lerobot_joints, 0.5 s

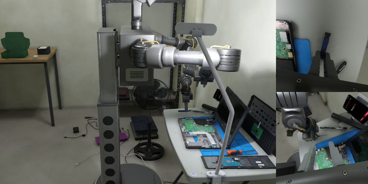R joints 93 25 -101 120 -41 -8 98, 439 20 269, 5 64 -77, 99 -11 -3, 33. L joints 81 20 -124 114 -55 -27 -12, 397 153 42, 9 -5 -99, 21 98 -3, 10. Torso joints 733. Base. Camera -1 -1473 803, 4 93 -36, 100 -4 1
{"right_j1.pos": 92.8, "right_j2.pos": 25.0, "right_j3.pos": -100.8, "right_j4.pos": 120.2, "right_j5.pos": -40.8, "right_j6.pos": -7.8, "right_j7.pos": 97.9, "right_grip.pos": 30, "left_j1.pos": 81.3, "left_j2.pos": 19.8, "left_j3.pos": -124.5, "left_j4.pos": 114.5, "left_j5.pos": -54.9, "left_j6.pos": -27.4, "left_j7.pos": -12.3, "left_grip.pos": 9, "t1.pos": 732.8, "forward.pos": 0.0, "left.pos": 0.0, "turn_left.pos": 0.0}

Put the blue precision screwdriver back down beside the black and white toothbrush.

{"right_j1.pos": 92.8, "right_j2.pos": 25.0, "right_j3.pos": -100.8, "right_j4.pos": 120.2, "right_j5.pos": -40.8, "right_j6.pos": -7.9, "right_j7.pos": 97.9, "right_grip.pos": 30, "left_j1.pos": 79.0, "left_j2.pos": 17.6, "left_j3.pos": -125.4, "left_j4.pos": 107.9, "left_j5.pos": -55.5, "left_j6.pos": -21.2, "left_j7.pos": -18.3, "left_grip.pos": 0, "t1.pos": 732.9, "forward.pos": 0.0, "left.pos": 0.0, "turn_left.pos": 0.0}
